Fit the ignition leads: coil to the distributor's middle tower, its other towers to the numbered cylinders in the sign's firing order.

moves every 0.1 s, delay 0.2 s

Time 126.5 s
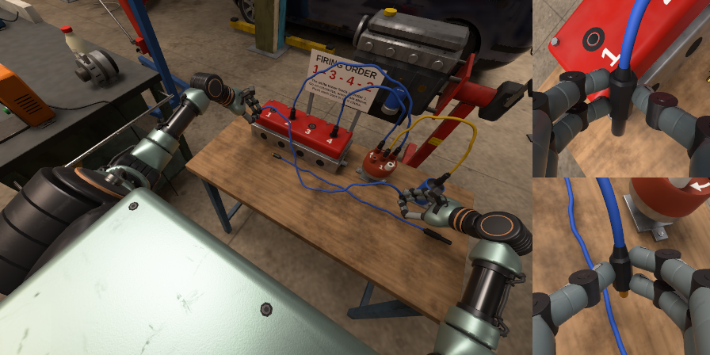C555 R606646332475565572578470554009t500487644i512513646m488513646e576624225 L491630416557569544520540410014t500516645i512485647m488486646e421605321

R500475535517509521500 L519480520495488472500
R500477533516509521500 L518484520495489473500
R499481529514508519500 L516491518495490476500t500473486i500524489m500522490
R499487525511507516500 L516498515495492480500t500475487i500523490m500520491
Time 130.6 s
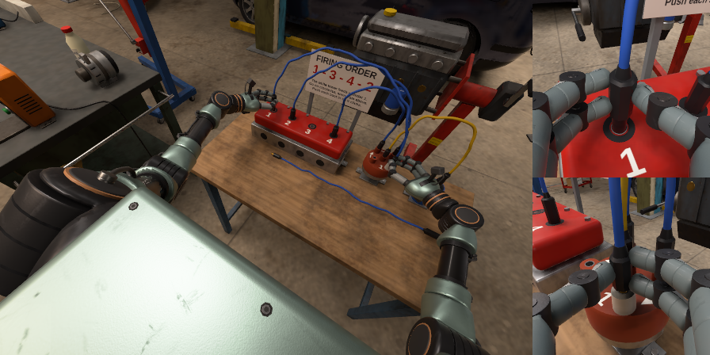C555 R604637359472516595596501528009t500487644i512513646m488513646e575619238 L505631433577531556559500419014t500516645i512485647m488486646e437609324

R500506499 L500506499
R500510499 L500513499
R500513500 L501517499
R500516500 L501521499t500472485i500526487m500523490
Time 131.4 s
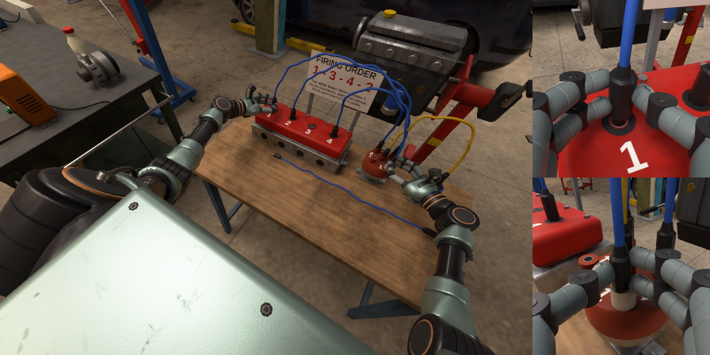C555 R605639361472515595596501528009t500487644i512513646m488513646e577619242 L506635434577529557559500419013t500516645i512485647m488486646e440610326

R499520502496500501500 L501527501t500465478
R500519501 L501518501
R500513500 L501510500
R500507500 L500504500
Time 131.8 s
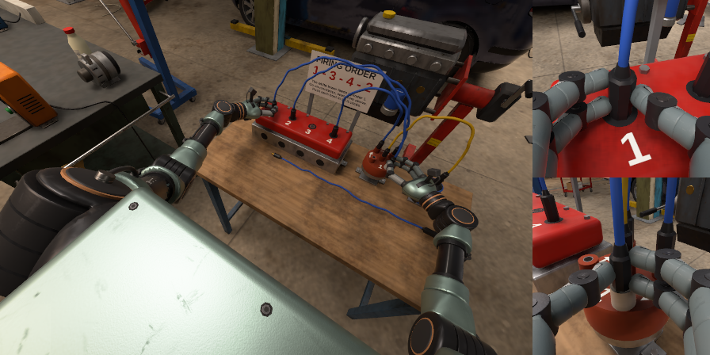C555 R605639362473514595596500528009t500487644i512513646m488513646e577618243 L507639435577529557559501420013t500515644i512485647m488486646e442610327

R500502499 L500499499
R500498499 L500496499
R500497499 L499496499
R500498499 L499497499t500467480i500529485m500527486
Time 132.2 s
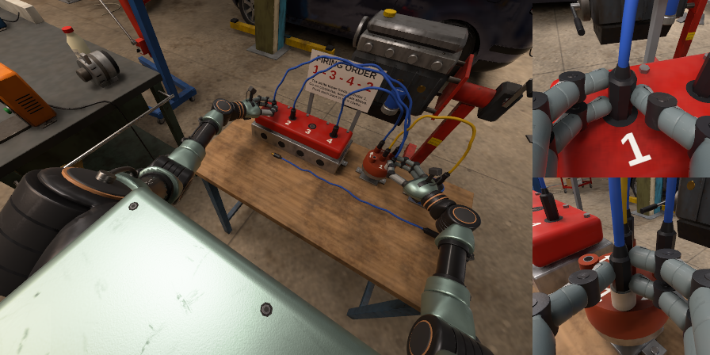C555 R604639360473516595596501528009t500487644i512513646m488513646e576619240 L506638433577531556559500419013t500515644i512485647m488486646e440610325

R500503499 L500501499
R500507499 L500505499t500466478i500530484m500528485
R500506499 L500504499
R500503499 L500502499t500469481i500528486m500526487
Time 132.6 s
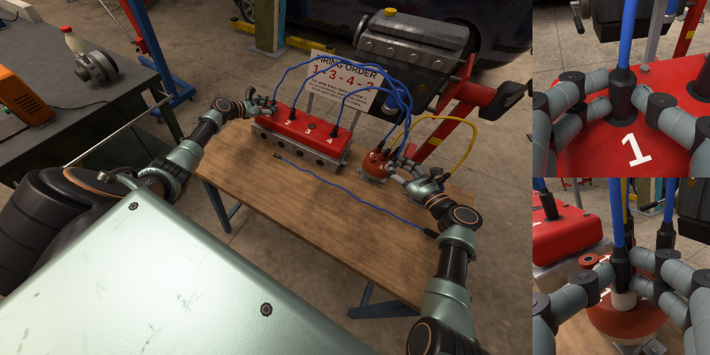C555 R604639359472517595596502528009t500487644i512513646m488513646e575619238 L506638433577531556559500419013t500515644i512485647m488486646e439610324

Lt500466478i500530484m500528485
L500501499
hold
hold
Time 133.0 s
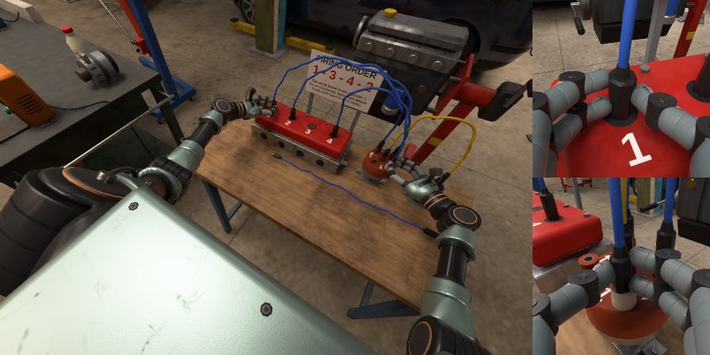C555 R604639360473516595596502528009t500487644i512513646m488513646e576619239 L506638433577531556559500419013t500515644i512485647m488486646e439610324

Rt500527485i500477489m500479490 Lt500473485i500524489m500522490
R500502499t500510496i500492497m500492497 L500500499t500490496i500508497m500508497
R500501499t500499500i500501500m500501500 Lt500501500i500499500m500499500
R500500499t500498500i500502500m500502500 L500499499t500502500i500498500m500498500
Rt500497500i500503500m500503500 L500498499t500503500i500497500m500497500
R500498498t500497500i500504500m500504500 L499497499t500503500i500496500m500496500
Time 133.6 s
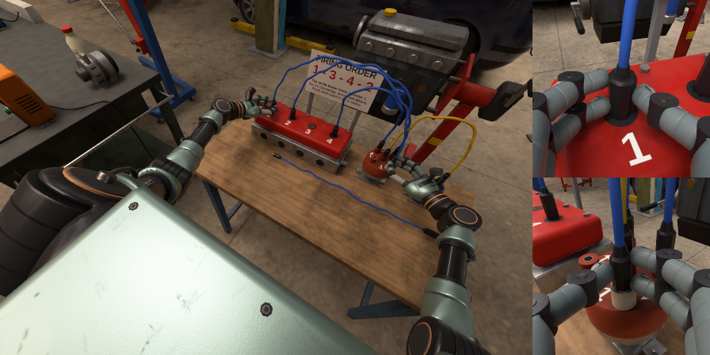C555 R604639359473517595596502528011t500486645i512515647m488514646e576619239 L506638433577531556559500419015t500517644i512484647m488485646e439610324

R502495490t500491500i500508500m500509500 L493493494t500507500i500493500m500493500
R506493480500500498500t500491501m500509501 L486489487500501501500t500507501
R509496471496499490500t500494501m500506501 L480485476502503504500t500504501i500496500
R511502469492498481500 L480485467505506509500
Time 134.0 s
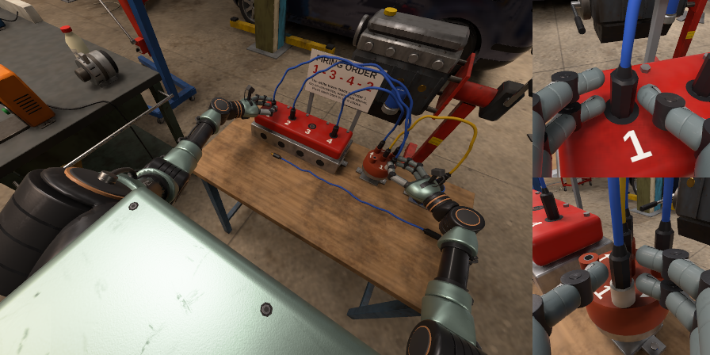C555 R605638357473517595596502527024t500480645i512520647m488520646e575620237 L503637431577532556559499419027t500522645i512478647m488479646e437610322

R512510471489497474500t500499500 L488492459508510517500
R512516475486497470500 L498502456511514524500
R512519478484497469500 L506512461513516527500
R513520478483498470500 L508518466514516529500
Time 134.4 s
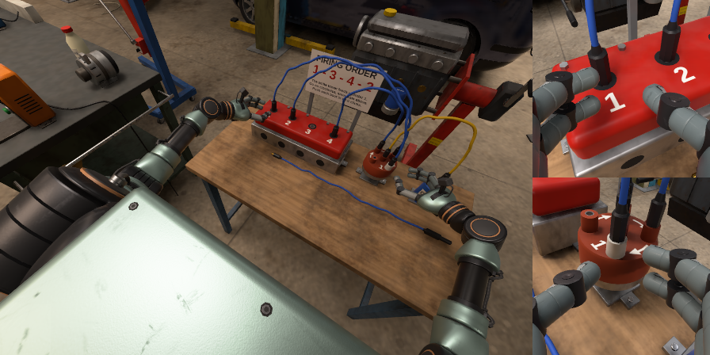C555 R609641346477536591593479531032t500475645i512524647m488524647e577623228 L498633418576540551550516415032t500525646i512476647m488477646e422610316

R513519476483498471500 L509521472514514529500
R515517474481499472500 L509522475514514530500
R516514472481500473500 L510522478513512530500
R516513470480501474500 L511522480513511530500
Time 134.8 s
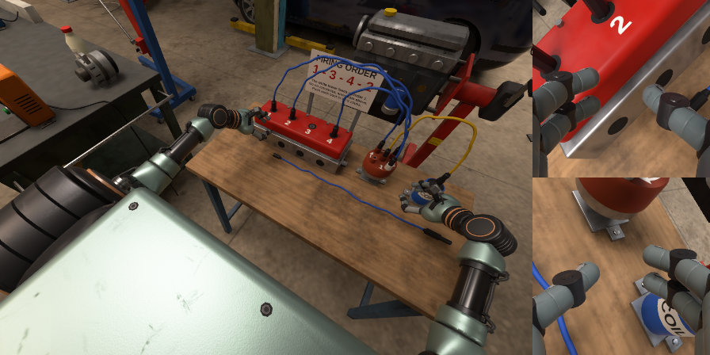C555 R614649337493560580579454541032t500475645i512524647m488524647e573625225 L500640406567558546522544413032t500525646i512476647m488476646e419612311

R516511468479502476500 L512520481511509530500
R516509465478504477500 L512519480509508530500
R514507466479504480500 L512515480507506528500
R512506467481504483500 L511513481505505525500
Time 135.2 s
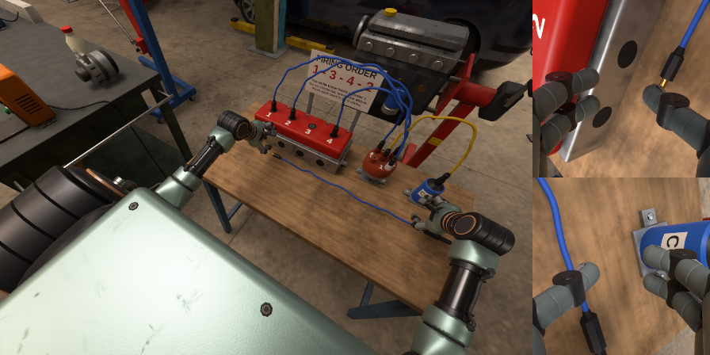C555 R622655323522579558558442557032t500475645i512524647m488524647e567627225 L504651397544575549482561423032t500525646i512476647m488476646e431620305

R510505473484504487500 L510510484503504520500
R507505480488503490500 L507510487501503516500
R505506488492502493500 L504510492501501510500
R503507493495501496500 L502508497500500505500
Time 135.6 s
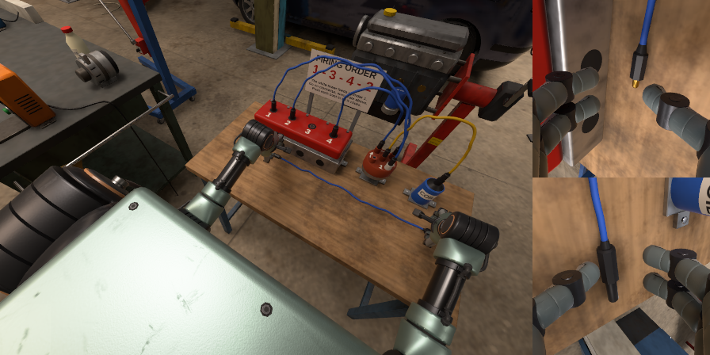C555 R627658312540583538549446568032t500475645i512524647m488524647e559628226 L508656391524582552459557429032t500525646i512476647m488476646e449627297

L501505499500500502500
R500501499
hold
hold
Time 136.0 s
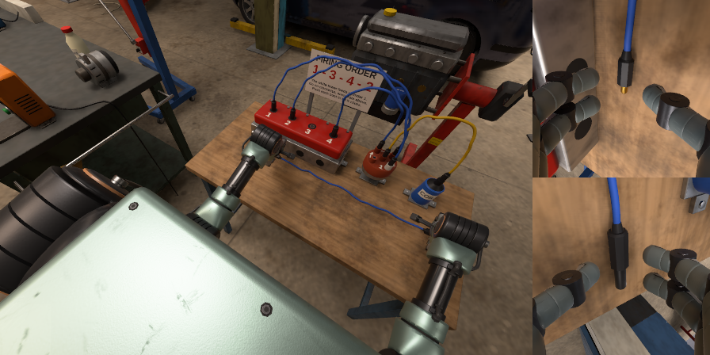C555 R628660308547583530547448571032t500475645i512524647m488524647e557628226 L509660389516584552453553429032t500525646i512476647m488476646e456628294

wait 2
L499499500
hold
L499499500
hold
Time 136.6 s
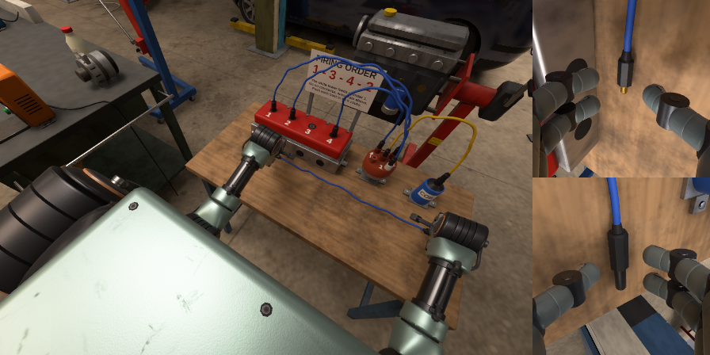C555 R628660309547583530547448571032t500475645i512524647m488524647e557628227 L509660389516584552453553429032t500525646i512476647m488476646e456628294

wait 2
R502501500497500501500t500503499i500497499m500497499 L501500502497500502500t500496499i500504499m500502500
R503502502493501503500t500510497i500491497m500491497 L502502505494500504500t500484495i500513496m500511497
R506503505488501505500t500504499i500496499m500496499 L505504509490500507500t500495499i500504499m500503500
R507504506485501506500t500511497i500491498m500491498 L506507510487500509500t500484494i500513496m500513496
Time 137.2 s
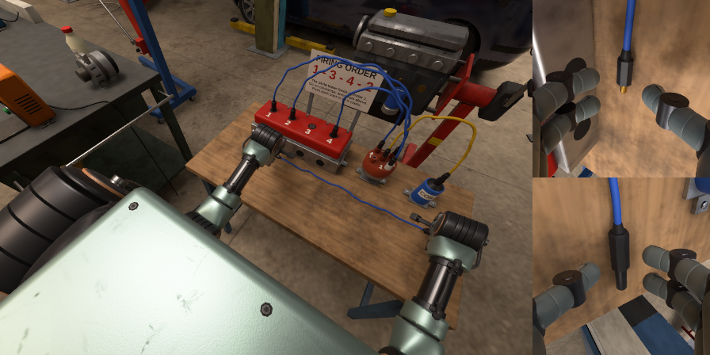C555 R629661309546585527548451573030t500476645i512523646m488523647e558628227 L509660390515585550452550428029t500523645i512477647m488477646e456627295

R508505506484501506500t500496502i500504502m500503502 L506507511485500510500t500506503i500496502m500497502
R507506506484501507500 L504509510487500509500i500496502
R507506506484502507500 L502509506491500506500
R507508504485502506500m500503500 L501511501i500497501
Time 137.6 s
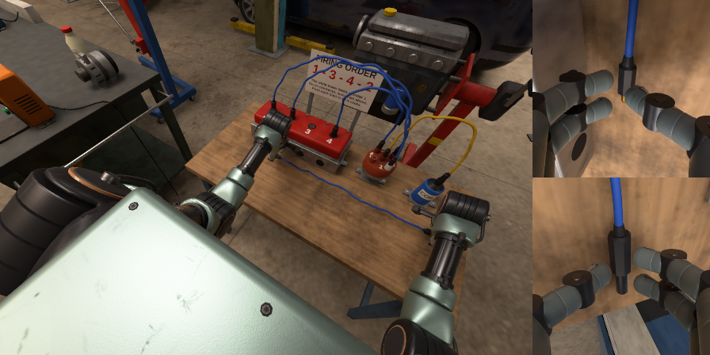C555 R631663311539592509552470580019t500482644i512518646m488518646e565622237 L511664393504594533447530421012t500514643i512485645m488485645e465622305

R504510502490501504500i500501500 L500510499m500499500
R502511500 L500508498500500500500
R500510499 L499503498498500501500
R500507499 L499501498496500503500
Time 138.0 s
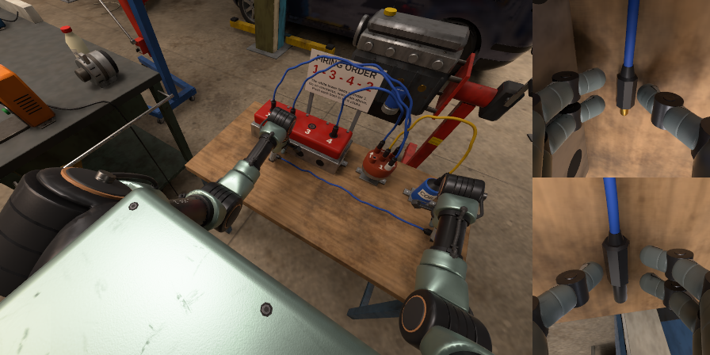C555 R634667312532594491555489583028t500477645i512522647m488522646e573614249 L511668394500596528446524419024t500521646i512480647m488480647e469618310

L498500498493500505500
R499502499 L498502496491500506500
L498501497491500506500
Rt500499500 L499501497493500505500
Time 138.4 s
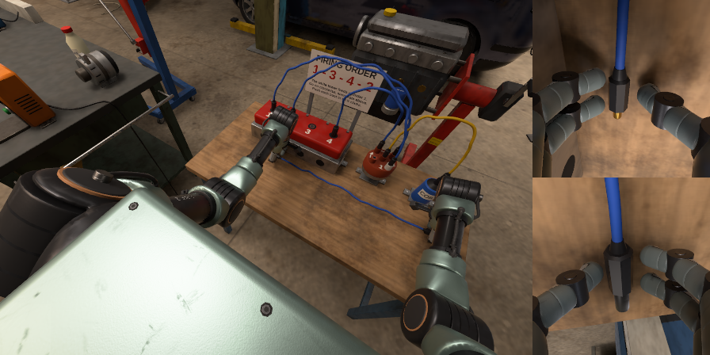C555 R634670312532594491555489583028t500478645i512522647m488522646e574613250 L511669394495598521445515418024t500521646i512480647m488480647e472617313

hold
hold
Rt500499501
Lt500501500
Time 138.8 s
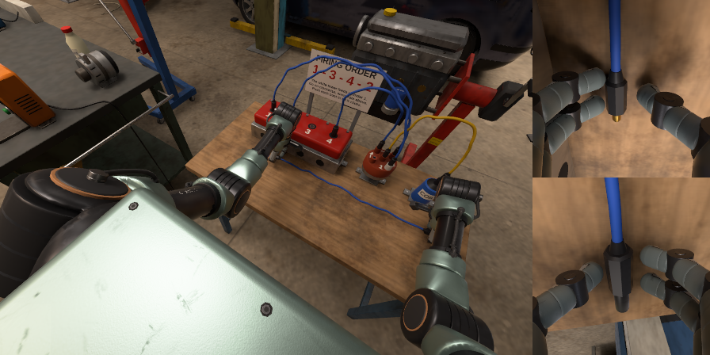C555 R634670312532594491555489583028t500478645i512522647m488522646e574613249 L510670393490599513445506417023t500521646i512480647m488480647e475613317

Rt500502501i500495500m500496500 Lt500495500i500504500m500504500
Rt500504501 L499500499i500505500m500505500
R499501500t500504500i500495500m500495500 L499500500t500495500i500505500m500505500
Rt500505500i500494500m500495500 L499500500t500494500i500505500m500505500
Rt500506500i500494500m500495500 Lt500495500i500501500m500505500
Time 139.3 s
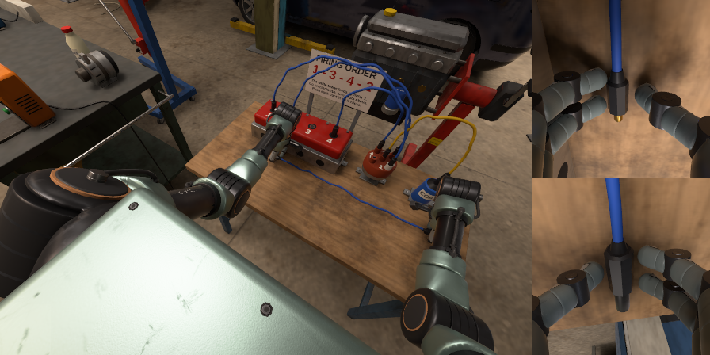C555 R634670312532594491555489583024t500478646i512519647m488520646e574613250 L510670393490599513445506417018t500518646i512482647m488482647e475613317

Rt500501500i500497500m500495500 Lt500500499m500505500
Ri500500499m500495500 L499501500t500492497i500507498m500505498
Rt500509497i500492497m500495498 Lt500478489i500519492m500516493
R499500499t500524489i500481492m500485493 L499499499t500466479i500528486m500525486
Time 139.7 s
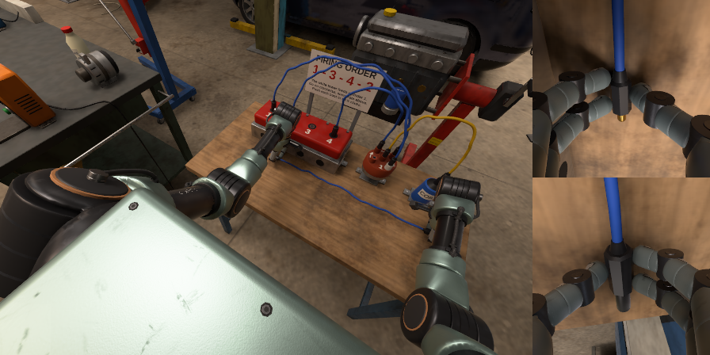C555 R634669313532594491555489583017t500481646i512516648m488516647e574613250 L510670393490599513445506417013t500515646i512484647m488486647e475613317

R499493499500500500500t500536479i500471486m500475487 L499492499t500463475i500531483m500529484
R499483499500499500500t500538476i500469484m500472485 L500483497500499499500t500467478i500529485m500527485
R498472500502493501500t500536477 L504476489499497494500t500472484i500525488m500523489
R496467500504486502500t500531482i500473487m500476488 L509477479499494488500t500475486i500523489m500521490
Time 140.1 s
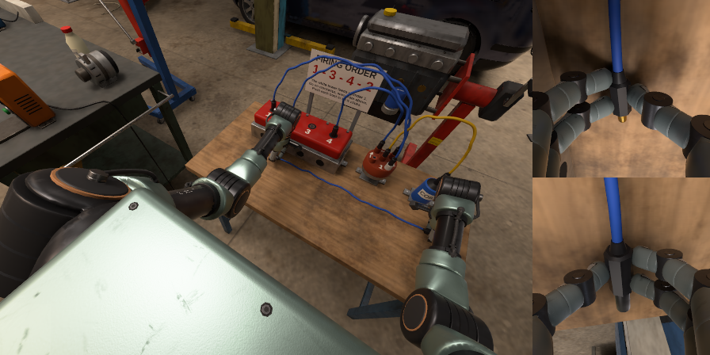C555 R634670312531594491555489583014t500483645i512515647m488514646e573613249 L510670393490599513445506417009t500512645i512486647m488488646e474613317

R494469500506479502500t500526487i500477490m500480491 L518482474499492482500t500475487
R492475501507474501500t500528485i500476489m500479490 L526487474499491478500t500474485i500524488m500522489
R492480501508471500500t500531482i500473487m500476488 L533486477500491476500t500475486i500523489m500521490
R492480502508470499500t500534479i500470484m500473486 L536483481500492476500
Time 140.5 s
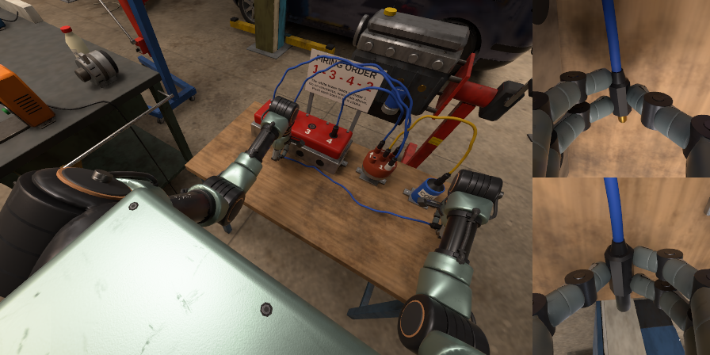C555 R633659313531595498544487589013t500484645i512515647m488514646e572616246 L512662388500599512450511414009t500512644i512486647m488487646e470617312

R492479502508470496500t500535478i500469484m500472485 L539479483499493475500
R491478502508471495500 L539476485498493475500
R489477501508471493500 L540473486498493475500
R489476500508472492500 L540470487497494475500
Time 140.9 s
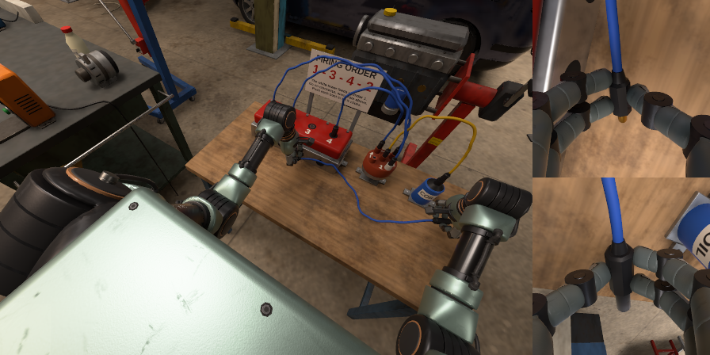C555 R629650314527594521506477597013t500484645i512515647m488514646e571621238 L527656380531594514467524409009t500512645i512486647m488488646e467621306

R487475500508472490500 L540469487496495475500
R487474500508473489500 L539468488495496475500
R485473500508473488500 L539467488494496475500
R483471499508472487500 L539467489494496475500
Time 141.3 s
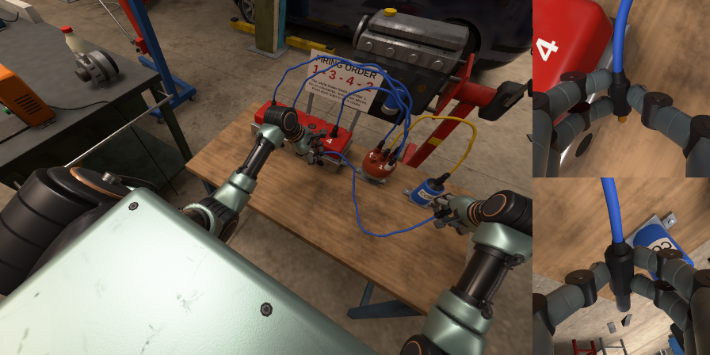C555 R624640316524586544460468586013t500484645i512515647m488514646e571624231 L546643374563576515487529405009t500512645i512486647m488488646e467623302

R482470498508473485500 L538469490493497475500
R481470498509474484500 L538471492491497476500
R479470497509474484500 L540476495490497476500
R478469497509474483500t500531483i500473487m500476488 L542483497490497476500
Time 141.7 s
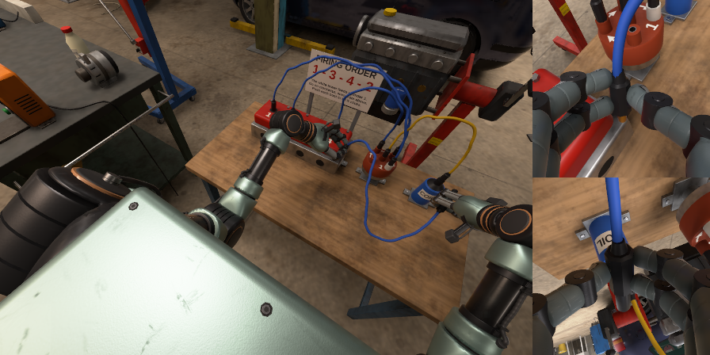C555 R618628316519577562425471560013t500484645i512515647m488514646e571626224 L563630369585552513501522402009t500512645i512486647m488488646e471624299

R478471496508477484500t500526487i500477490m500480491 L540498499491498480500t500474485i500524488m500522488
R479473496508480485500 L537510501492498484500t500470483i500527487m500525487
R481477496506484488500 L529518502495499490500t500467479i500530484m500528484
R485482497505488491500 L519518501498499495500t500466478i500531483m500529484
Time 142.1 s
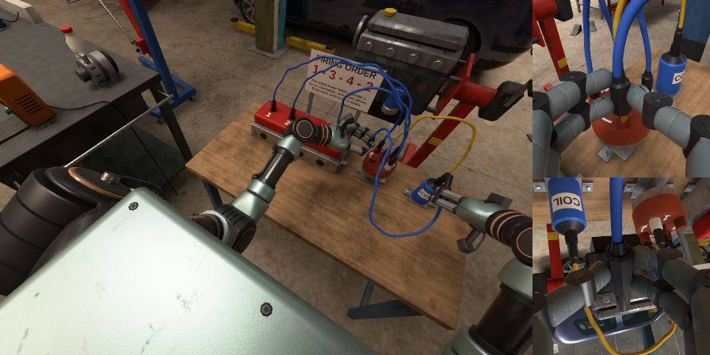C555 R609616316511565576405486526013t500484645i512515647m488514646e572627217 L580623368596524511509506401009t500512645i512486647m488488646e478622298

R490486498503492494500 L510514500
R493491499502496496500 L505510499t500471482i500527486m500525486
R496494499 Lt500476487i500523489m500521489
hold
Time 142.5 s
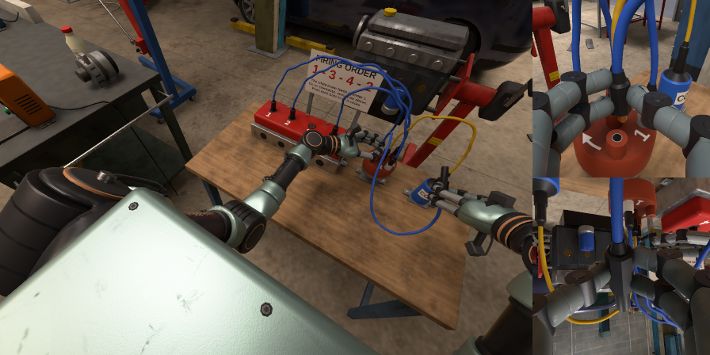C555 R603609315506558581400498509014t500484645i512515647m488514646e572628215 L589629369598515511511500401008t500512644i512486646m488488646e484619299

Lm500521490
L499499500499500500500
hold
hold
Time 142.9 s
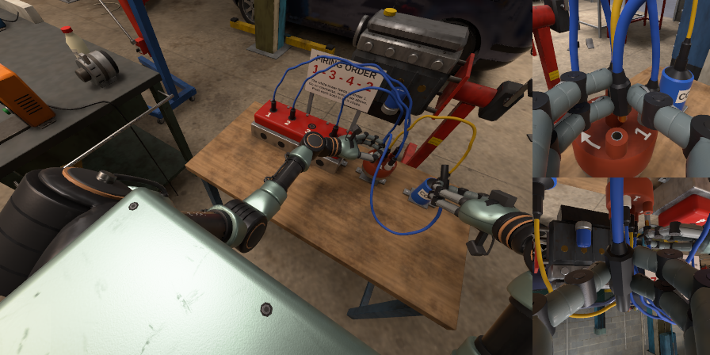C555 R602607315506557582400500507014t500484645i512515647m488514646e572628215 L590631369598515511511500401009t500513645i512486646m488488646e484619299

hold
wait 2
R498498500
hold
hold
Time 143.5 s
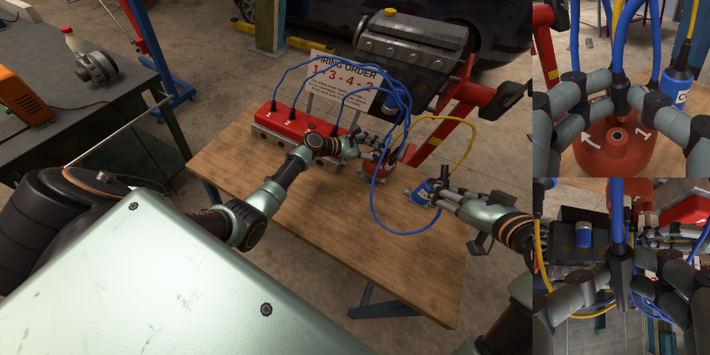C555 R602607315506557582400500507014t500484645i512515647m488514646e572628215 L590631369598515511511500401009t500513645i512486646m488488646e484619299

R499499499
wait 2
L498501499505501501500
L496502499509502502500
L496504499509501502500
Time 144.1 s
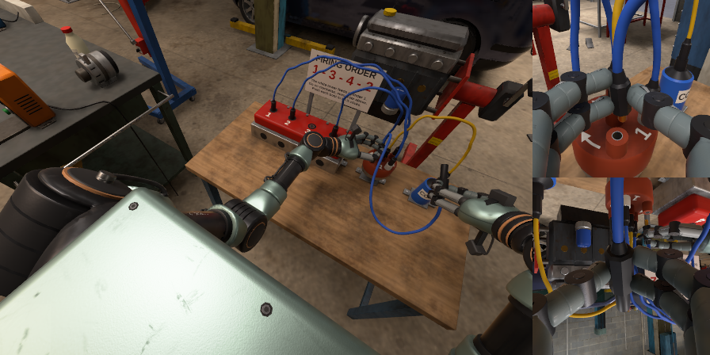C555 R602607315506557582400500507014t500484645i512515647m488514646e571628216 L590631369598515511511500401009t500513645i512486646m488488646e484619299

L497504499506501501500t500472485i500526487m500524487
L498505498t500469482i500528485m500527485
L499505499t500474486i500525488m500523488
L499505499500500500500t500476487i500523489m500521489
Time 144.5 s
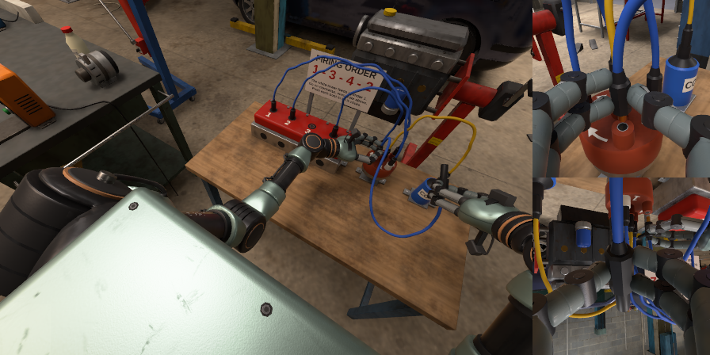C555 R602607315506557582400500507014t500484645i512515647m488514646e571628216 L589633369598516511509511401009t500513645i512486646m488488646e483619299

L499505499
L499506499
R499499499 L499506499
L499504499t500474486i500524488m500523488
